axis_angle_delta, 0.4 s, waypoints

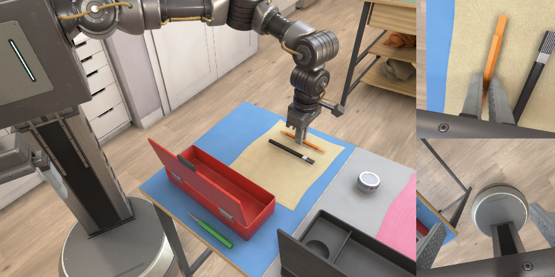R 455 37 1077, 0 0 -100, 0 -100 0, 110. L 339 696 815, -1 0 -100, 37 -93 0, 9. Base. Camera 846 236 1444, -70 23 -67, 41 91 -11

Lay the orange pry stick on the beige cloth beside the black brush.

right position: 0.0 0.0 0.0
left position: 0.0 0.0 -0.2; rotation: -0.95 0.24 0.19 0.1; gripper: 2.4
base: 0.0 0.0 0.0
